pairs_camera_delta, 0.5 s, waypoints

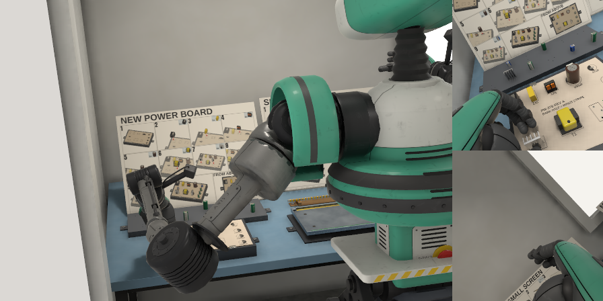R 423 -231 1607, -90 -3 44, 41 -41 81, 96, tips 15 -12 123, 21 106 124, 4 106 125, -13 107 122, -28 104 102. L -126 208 1484, 31 90 31, 23 24 -94, 25, tips 15 -26 124, 24 -66 125, 6 -66 125, -10 -42 59, -22 -41 53. Base. Camera 1505, -6 -95 -31

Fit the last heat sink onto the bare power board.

R: position x=+0 y=+0 z=+0 | L: position x=-9 y=-30 z=+25 rotation rx=+0.7 ry=+0.8 rz=+0.1 grip=+1 thumb thumb_x=+0 thumb_y=-1 thumb_z=+1 index index_x=+0 index_y=-1 index_z=+0 middle middle_x=+0 middle_y=-1 middle_z=+0 ring ring_x=+0 ring_y=+1 ring_z=+5 little little_x=+0 little_y=+1 little_z=+5 | base forward=+0 left=+0 turn_left=+0.0
